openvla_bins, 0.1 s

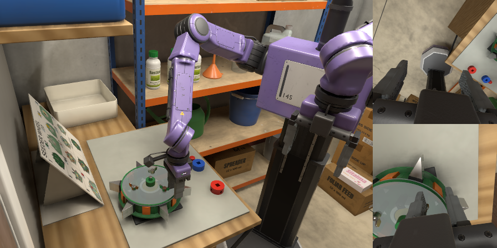R -36 212 926, -7 85 52, 45 49 -75, 37. L 259 69 589, -7 85 52, -79 -36 49, 94. Base. Camera 770, 7 -85 -52

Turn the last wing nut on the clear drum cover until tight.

119 130 124 129 123 125 98 128 128 128 128 128 128 255 128 128 128
